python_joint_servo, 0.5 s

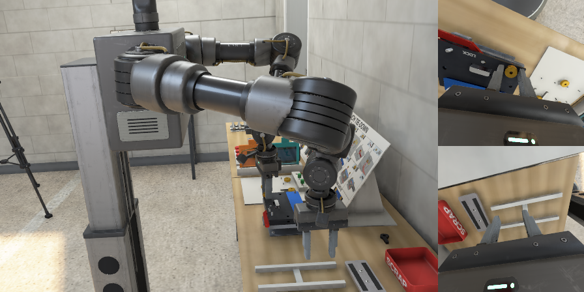R joints 85 40 -115 112 -65 -14 69, 440 -278 96, 0 0 -100, -100 -3 -1, 46. L joints 90 4 -129 117 -54 -17 -155, 362 92 79, 0 0 -100, -13 99 0, 31. Torso joints 859. Base. Camera 232 -1069 637, -1 95 -32, 100 -1 -6
right.servo_j([1.491, 0.694, -2.003, 1.959, -1.136, -0.238, 1.199])
right.gripper.move(0.046)
left.servo_j([1.575, 0.066, -2.252, 2.048, -0.945, -0.290, -2.697])
left.gripper.move(0.031)
torso.move(0.859)
base.move(0.000, 0.000, 0.000)

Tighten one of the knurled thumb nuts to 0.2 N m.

left.servo_j([1.531, 0.101, -2.182, 2.046, -1.025, -0.303, -1.934])
